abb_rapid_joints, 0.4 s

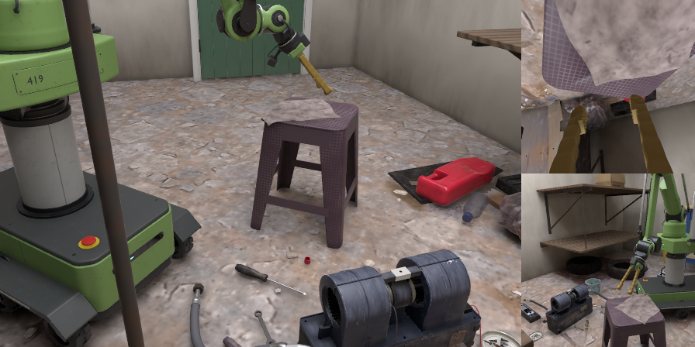R joints -53 53 165 -11 51 17, 543 594 498, 49 41 -77, -64 77 0, 60. Torso joints 18. Camera 1000 -623 867, -43 78 -46, 87 49 1
MoveAbsJ [-52.5,53.0,165.0,-11.4,50.9,16.6], vmax, fine, tool0;
g_MoveTo 60.1;
Set_torso [17.5];

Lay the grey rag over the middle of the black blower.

MoveAbsJ [-58.7,53.4,164.6,-16.4,52.4,25.0], vmax, fine, tool0;
